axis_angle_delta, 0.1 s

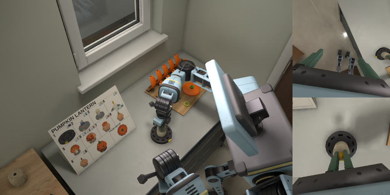R 452 -241 81, 0 0 -100, -62 -78 0, 15. L 494 179 307, 0 0 -100, 0 -100 0, 110. Base. Camera 574 527 1262, -3 -64 -77, -100 5 -1

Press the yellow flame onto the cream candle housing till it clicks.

right position: 0.0 0.0 0.1; gripper: 2.9
left position: 0.0 0.0 0.0
base: 0.0 0.0 0.0
